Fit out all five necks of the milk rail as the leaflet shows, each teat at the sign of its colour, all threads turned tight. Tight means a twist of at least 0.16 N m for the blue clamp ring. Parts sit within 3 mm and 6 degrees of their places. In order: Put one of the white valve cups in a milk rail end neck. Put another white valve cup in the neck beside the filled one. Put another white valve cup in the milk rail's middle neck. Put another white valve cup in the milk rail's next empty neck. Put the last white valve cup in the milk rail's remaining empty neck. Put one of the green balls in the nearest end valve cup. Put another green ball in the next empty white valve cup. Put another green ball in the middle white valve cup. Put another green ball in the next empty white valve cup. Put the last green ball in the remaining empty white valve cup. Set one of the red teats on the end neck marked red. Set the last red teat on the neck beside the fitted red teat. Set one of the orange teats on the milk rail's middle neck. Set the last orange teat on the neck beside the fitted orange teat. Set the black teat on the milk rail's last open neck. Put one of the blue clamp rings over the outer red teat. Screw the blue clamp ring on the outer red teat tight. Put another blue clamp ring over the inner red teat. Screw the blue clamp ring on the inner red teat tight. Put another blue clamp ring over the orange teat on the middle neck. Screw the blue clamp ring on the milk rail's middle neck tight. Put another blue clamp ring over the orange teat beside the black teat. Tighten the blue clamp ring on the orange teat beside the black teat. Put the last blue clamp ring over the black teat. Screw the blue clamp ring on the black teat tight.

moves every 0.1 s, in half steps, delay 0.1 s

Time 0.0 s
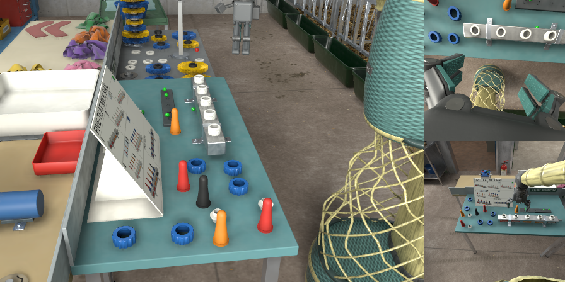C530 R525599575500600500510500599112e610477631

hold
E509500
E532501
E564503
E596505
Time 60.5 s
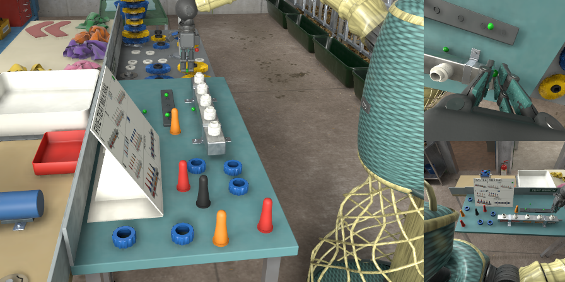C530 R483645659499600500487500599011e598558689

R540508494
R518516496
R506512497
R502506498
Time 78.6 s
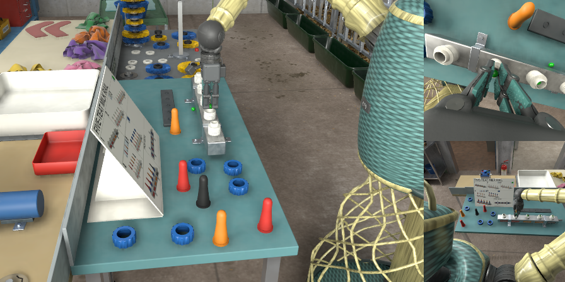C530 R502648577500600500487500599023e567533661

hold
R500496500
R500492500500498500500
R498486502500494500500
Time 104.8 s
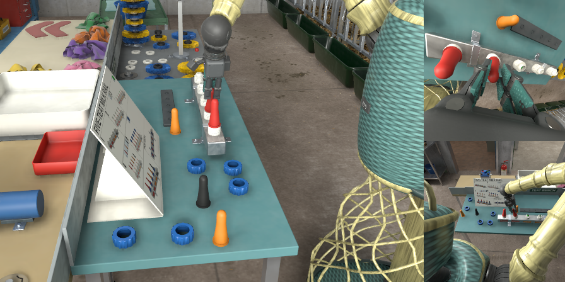C530 R503634569495594534488466593021e561504625

R499500506
R499500512
R499498514
R499500514
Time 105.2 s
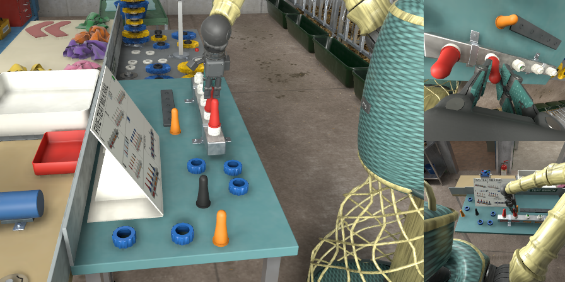C530 R503634571495594534488466593021e562504627

R499500508
R498500504
R498500504494500499500
R500502504488500499500e510518541
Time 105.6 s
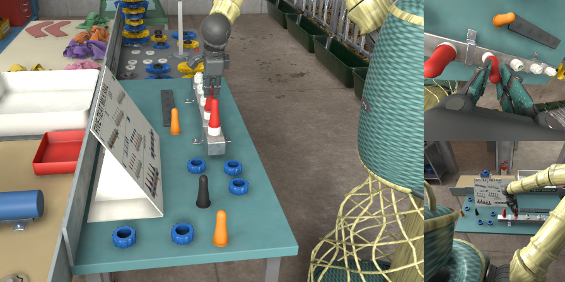C530 R502634573496594533487467593021e563505629

R501502508480500498500
R499500512474500496500
R497502512470500497500
R499504512470500497500e532554583
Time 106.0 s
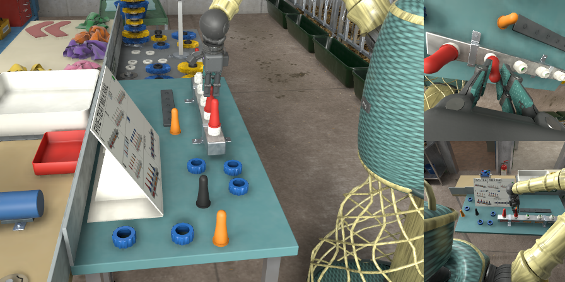C530 R502634575498599517487483598021e568513645

R499506510476500496500e524550568
R499508508484500497500
R500506502492500499500
hold
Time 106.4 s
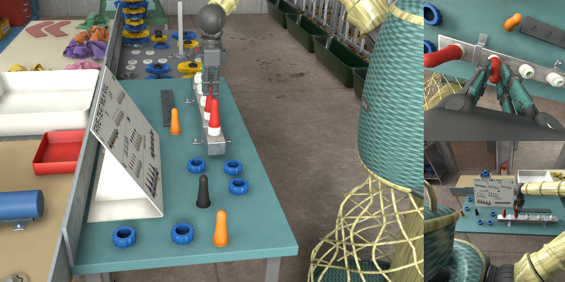C530 R502636577500600500487500599021e572521656

hold
hold
R500500500500500500529
R500496500
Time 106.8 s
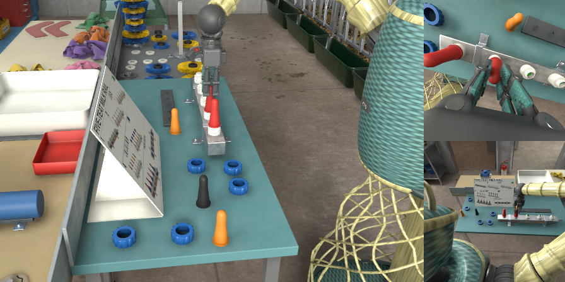C530 R502636577500600500487500599021e572521656

R500480498
R502460496
R501428490e524480502
R502402480e528472497
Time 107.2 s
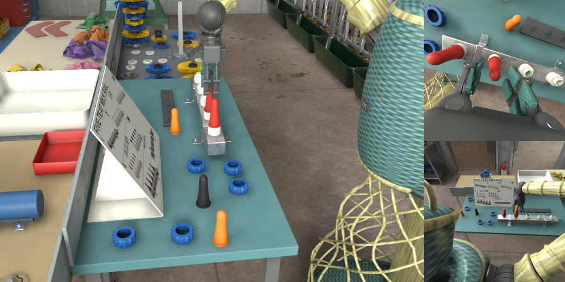C530 R502629577500600500487500599050e576518656

R502406456e514462477
R503426427e492458453
R505464397e465460431
R505496381e446466415
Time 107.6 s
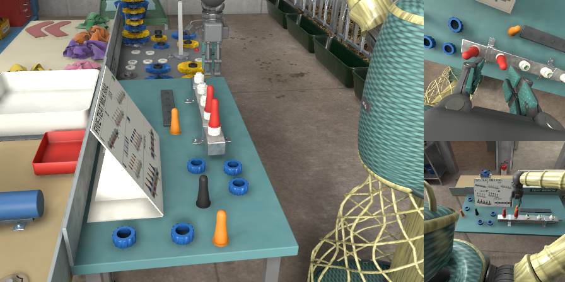C530 R502611565499600500487500599050e575509647

R505520375e437476405
R507532375e435484402
R506536373e434488398
R506536373e436492393
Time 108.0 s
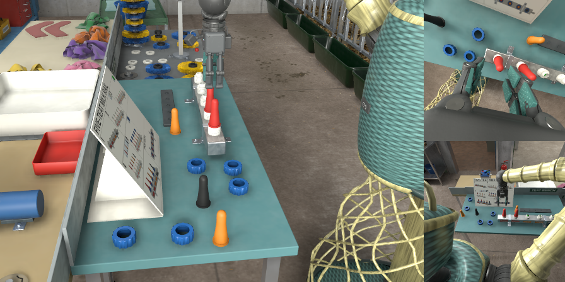C530 R504616538500600501487499599050e560504624

R506536373e442498393
R506536373e446504391
R506536375e449508388
R506536375e455512388
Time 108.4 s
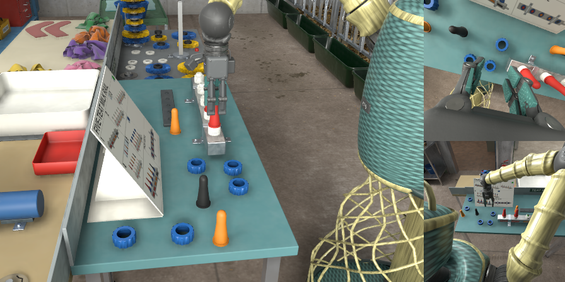C530 R505624506500600501487499599050e548504599

R506536375e459518387
R506536373e463524387
R506536375498500500500e467526387
R506536375e471530386
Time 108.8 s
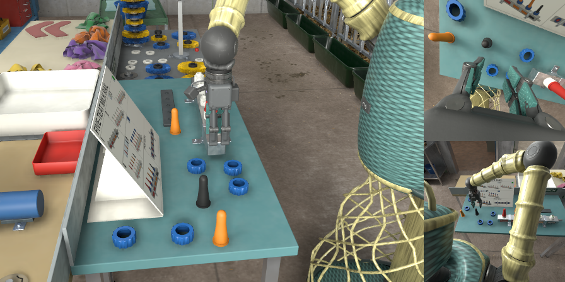C530 R506631482500600501487499599050e540509573

R504536375e478534388
R505538377e482540391
R506536391e487540403
R506534409e490538419
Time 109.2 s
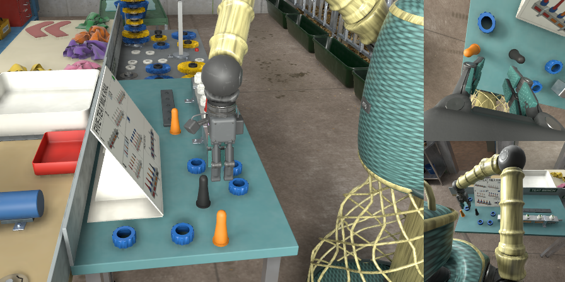C530 R508639455500600501487499599050e536517549

R502530438
R501526464
R499516484
R499508494
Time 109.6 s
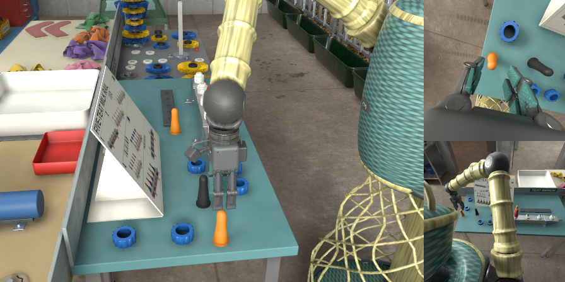C530 R508645443500600501487499599050e535522540

hold
hold
hold
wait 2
R500516498
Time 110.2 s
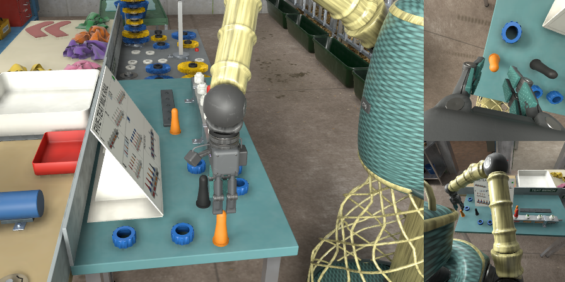C530 R508645443500600500487500599050e535522539

R500536498
R500548498
R500548500e487526489
R500536502
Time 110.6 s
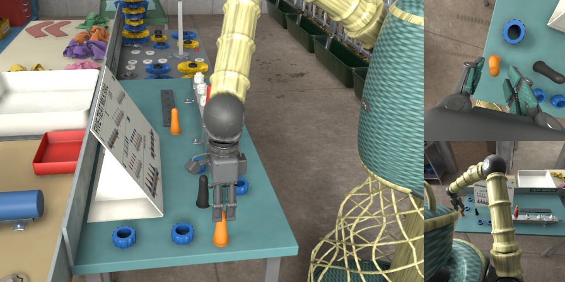C530 R508653442500600500487500599050e533527536

R500522502500500500465
R502510500
hold
hold
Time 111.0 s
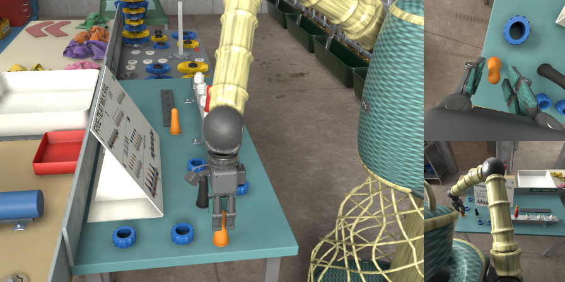C530 R508658442500600500487500599026e532528536

hold
hold
R500480500500500500494
R498456502
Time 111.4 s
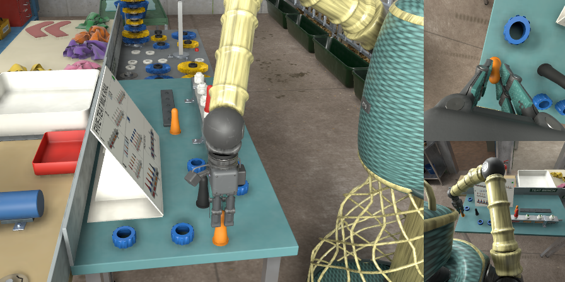C530 R508657442500600500487500599018e533528536

R497422514e513462535
R493398531502500500500e519448552
R485398560504500500500e520444568
R480412584506500499500e520448581
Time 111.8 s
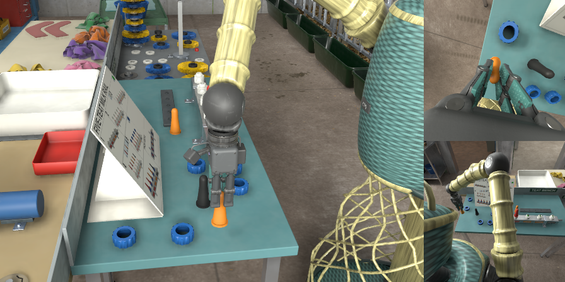C530 R506637450500600501487499599017e537517547

R474442607508500501500e516458589
R471466621508500501500e512468589
R470482627510500499500e512476587
R468488632512500501500e514480585
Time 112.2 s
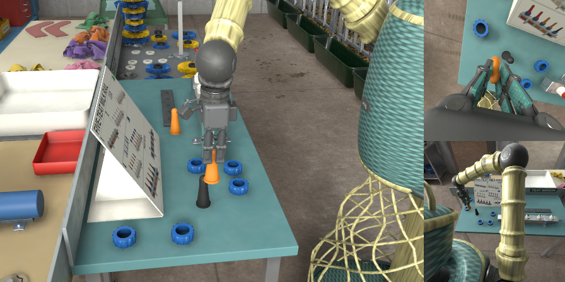C530 R501628471499600506487494599017e540509567

R470492631512500501500e516484583
R470490631510500501500e518484581
R470490631510500501500e520486581
R470492631510500501500e521490576
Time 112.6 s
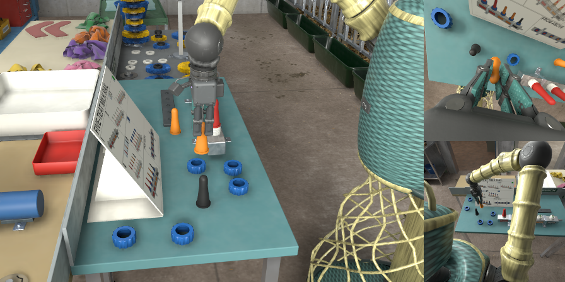C530 R494625504498599513487486598017e544505586

R472492631512500501500e525492574
R474490633512500501500e527492574
R478490631510500501500e529492574
R480490630510500501500e533494571
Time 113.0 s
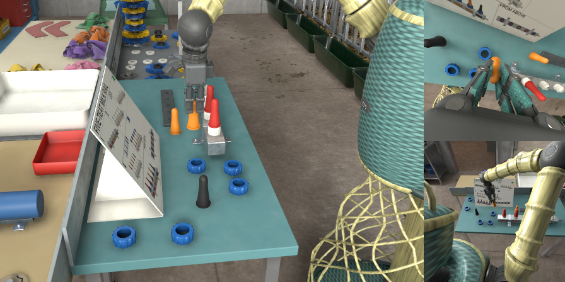C530 R489623529497598520487480597017e550504603

R484492634512500501500e535496571
R488490634512500501500e539496571
R494490633510500501500e543494570
R504492632510500503500e549494572
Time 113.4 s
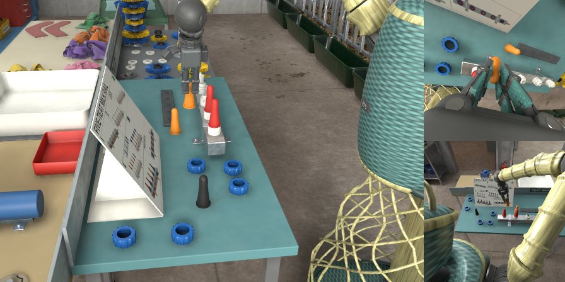C530 R486621558497596526487473596017e559503620

R518494631510500501500e555496573
R528502628508502501500e557500573
R528522608508502501500e542508560
R524542584e520516544
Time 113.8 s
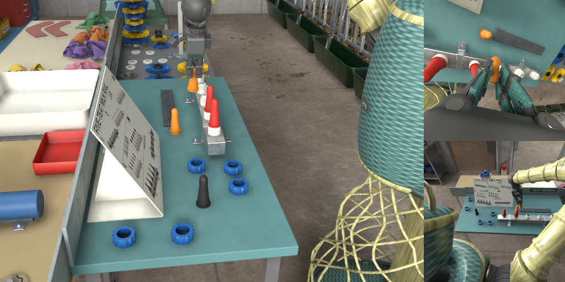C530 R491622588495595532488468594017e570504636

R513546549e502516522
R506540520504500500500e490512505
R503524506e488508497
R502510500e494504499
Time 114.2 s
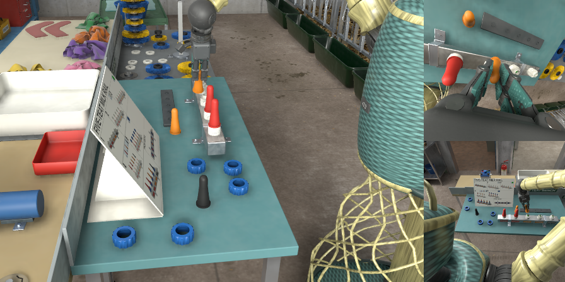C530 R492630595496594534488466593017e569507639

Re498500500
hold
hold
hold
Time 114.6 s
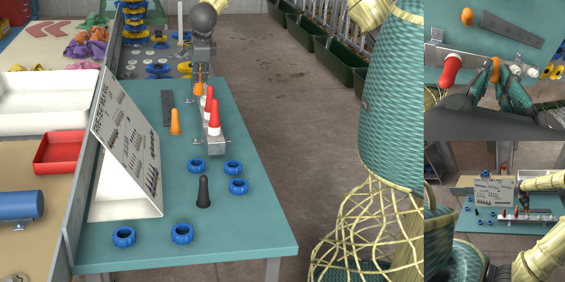C530 R493631595496594534488465593017e569507639

hold
R518502502
R537504505
R537504505
R524504504
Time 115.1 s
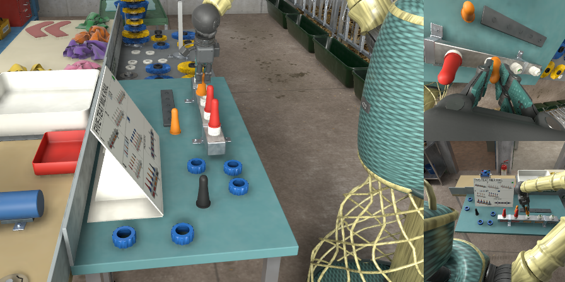C530 R497632596495594534488465593017e572505640

R510508503
R502510502500500498510
R500506500500500500504
hold
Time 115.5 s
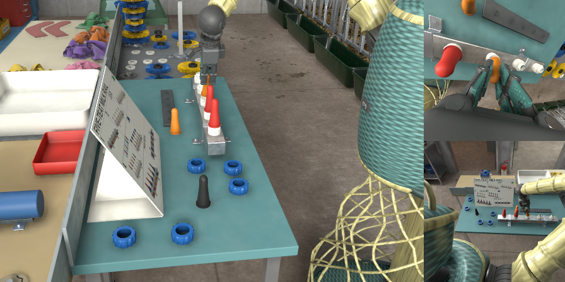C530 R499634597496594534488466593021e572506641

hold
hold
R499500506e503508510
R499500512
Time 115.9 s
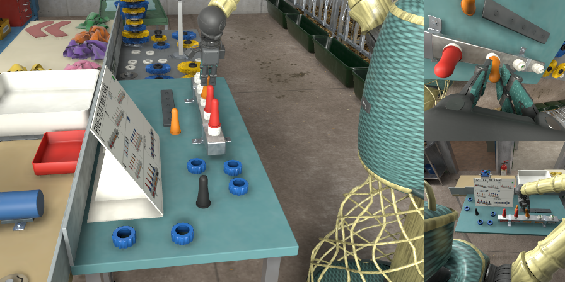C530 R499633597495594534488466593021e573506641

R499500514
R497500514
R499500508
R500502504500500500500
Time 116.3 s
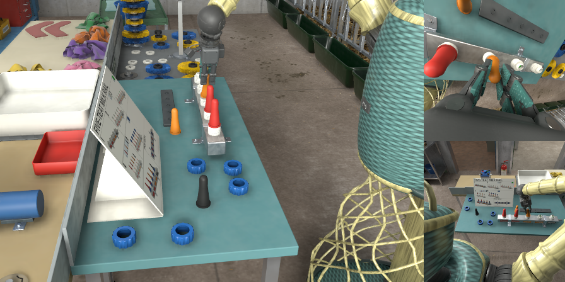C530 R499634600495594534488466593021e574507643

R500502504494500499500
R499502506488500497500
R499500508482500498500
R499500510474500496500
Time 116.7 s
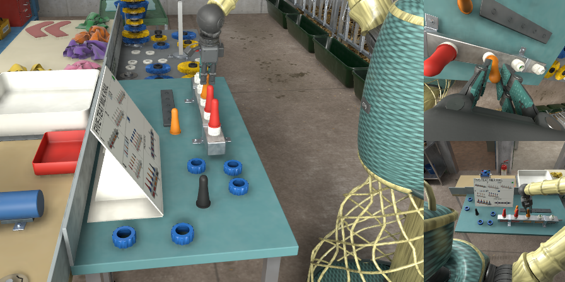C530 R499634601497596528487472595021e577510650

R499502512470500497500e540556581
R499504514470500497500
R499506512476500496500
R499506506482500498500
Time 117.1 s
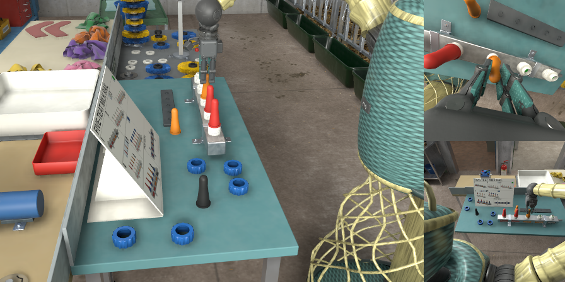C530 R499635604499600506487494599021e584522665

R500504500
R500502500
hold
hold
